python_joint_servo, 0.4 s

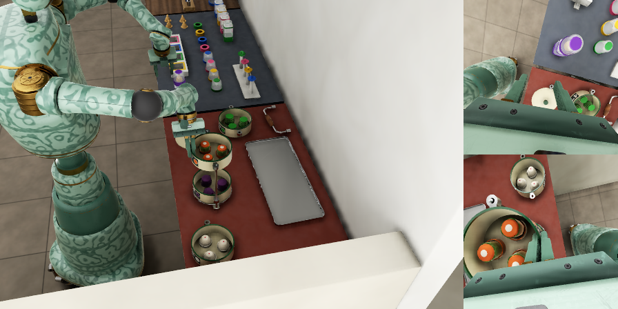R joints 92 22 -121 87 -130 99 -52, 463 -213 1013, 1 -44 -90, -100 -1 0, 4. L joints 84 49 -104 107 -138 100 -57, 417 281 1031, 0 21 -98, 100 4 1, 54. Torso joints 484. Base. Camera 355 -1326 2134, 16 69 -71, 98 -21 2
right.servo_j([1.603, 0.377, -2.116, 1.526, -2.272, 1.736, -0.910])
right.gripper.move(0.004)
left.servo_j([1.461, 0.858, -1.807, 1.860, -2.409, 1.748, -1.000])
left.gripper.move(0.054)
torso.move(0.484)
base.move(0.000, 0.000, 0.000)

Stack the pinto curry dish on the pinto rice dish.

right.servo_j([1.472, 0.340, -2.127, 1.417, -2.319, 1.629, -0.862])
right.gripper.move(0.000)
left.servo_j([1.461, 0.859, -1.807, 1.861, -2.410, 1.749, -0.999])
